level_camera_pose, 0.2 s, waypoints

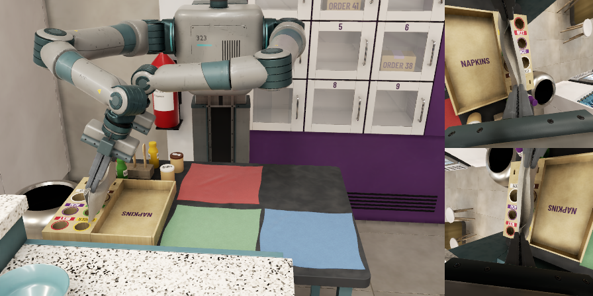R -338 583 1060, -44 90 4, 89 44 -9, 2. L -322 582 1235, -45 89 4, -89 -45 8, 2. Base. Camera 731, 0 41 91, 100 1 0
R415646515456590504589544491002 L420646559455589504411455508002 B500500500

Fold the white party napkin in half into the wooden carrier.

R418650515453588504588547492000 L423650559453588504412453509005
